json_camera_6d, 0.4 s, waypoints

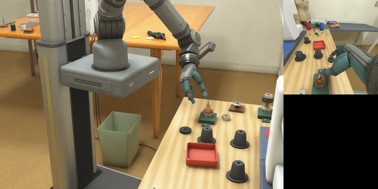R 176 8 1173, 45 88 -13, -72 27 -64, 33, tips 13 8 105, 13 70 105, 6 37 62. Base. Camera 544, 0 -92 -38
{"arm": {"position": [0.176, 0.008, 1.173], "rotation": [0.531, -0.388, -0.753, -0.715, 0.271, -0.644], "gripper": 0.033, "thumb": [0.013, 0.008, 0.105], "index": [0.013, 0.070, 0.105], "middle": [0.006, 0.037, 0.062]}, "base": [0.000, 0.000, 0.000]}

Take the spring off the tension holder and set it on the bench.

{"arm": {"position": [0.208, 0.033, 1.205], "rotation": [0.572, -0.405, -0.713, -0.659, 0.291, -0.694], "gripper": 0.033, "thumb": [0.013, 0.008, 0.105], "index": [0.013, 0.072, 0.106], "middle": [0.006, 0.037, 0.062]}, "base": [0.000, 0.000, 0.000]}
